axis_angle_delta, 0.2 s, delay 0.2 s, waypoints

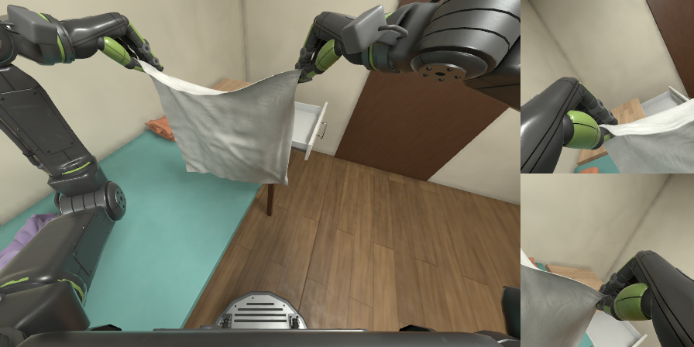R 477 -81 1240, 50 36 -79, 75 27 60, 0, tips 15 40 126, 22 50 125, 4 48 126, -13 47 122, -27 49 109. L 524 230 1235, 49 -37 -79, -75 27 -60, 0, tips 13 -41 125, 20 -51 126, 3 -49 125, -13 -47 122, -28 -49 109. Base. Head 0 48. Camera 102 0 1362, 67 0 -74, 0 -100 0

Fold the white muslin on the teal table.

right position: -2.6 3.5 -0.1; rotation: -0.01 0.90 -0.43 1.2; thumb: 0.2 2.2 -0.8; index: -0.3 -1.2 -0.6; middle: 0.1 -0.6 -0.3; little: 0.0 0.0 0.0
left position: -0.6 3.3 -0.4; rotation: -0.34 -0.92 -0.19 2.6; thumb: 0.5 -2.0 -0.8; index: 0.0 1.4 -0.5; middle: 0.1 0.5 -0.2; ring: 0.0 -0.1 0.0; little: 0.0 0.0 0.0
base: 0.0 0.0 0.0
head: 0.5 0.2
